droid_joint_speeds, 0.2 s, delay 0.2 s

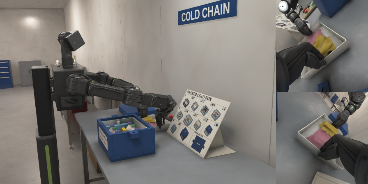R joints 76 33 -93 60 124 -66 -83, 576 -157 34, 0 1 -100, -12 99 1, 0, tips 12 35 105, 15 45 105, 4 45 105, -11 45 103, -24 45 92. L joints 80 37 -101 79 118 -46 -58, 548 102 34, 0 0 -100, -10 99 0, 0, tips 13 -34 104, 15 -44 105, 4 -45 105, -10 -45 103, -24 -44 92. Torso joints 718. Base. Camera -74 -1621 563, 33 93 -18, 94 -34 -4

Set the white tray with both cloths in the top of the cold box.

[0.19, 0.10, -0.06, 0.20, 0.05, -0.04, 0.15, 1.00, 0.000, 0.000, 0.000, 0.000, 0.000, 0.000, 0.000, 0.000, 0.000, 0.000, 0.000, 0.000, 0.000, 0.000, 0.000, 0.27, 0.03, -0.16, 0.13, 0.14, -0.01, 0.09, 1.00, 0.000, 0.000, 0.000, 0.000, 0.000, 0.000, 0.000, 0.000, 0.000, 0.000, 0.000, 0.000, 0.000, 0.000, 0.000, -0.008, 0.000, 0.000, 0.00]
